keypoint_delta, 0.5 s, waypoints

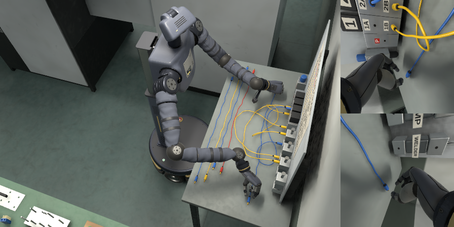R 232 1640 598, -25 71 -66, 93 0 -36, 12, tips 15 28 124, 15 66 126, 7 44 74, -10 40 66, -22 39 59. L 486 1642 1267, 32 70 63, -89 0 46, 11, tips 15 -28 124, 15 -65 125, 6 -43 74, -10 -40 66, -22 -39 59. Base. Camera 1689, -9 82 56, 99 11 0

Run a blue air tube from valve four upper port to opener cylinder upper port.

R500503499495500502504500498t500500500i500500500m500500500r500500500l500500500 L500502500503499499495499503t500499500i500499500m500500500r500500500l500500500 B500500500
